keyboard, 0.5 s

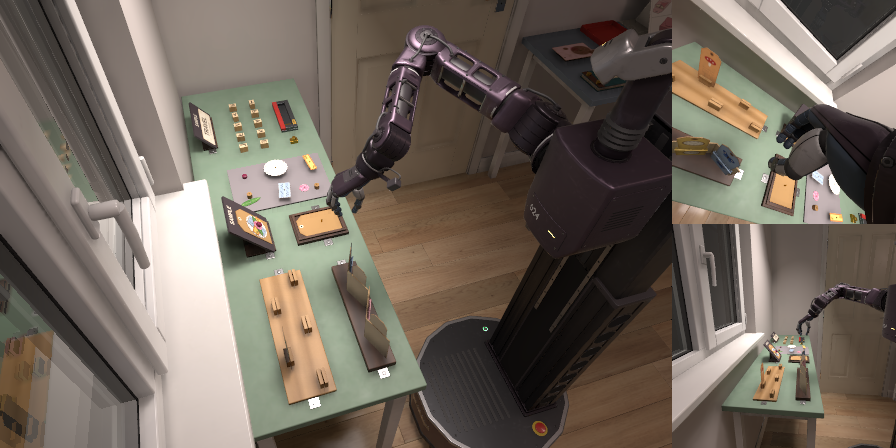R 27 815 741, 4 100 -1, -99 3 -12, 21, tips 13 22 104, 18 56 105, 3 57 105, -11 57 103, -23 59 92. Base. Camera 1056, 0 76 65, 100 0 0

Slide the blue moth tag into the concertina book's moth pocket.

esc
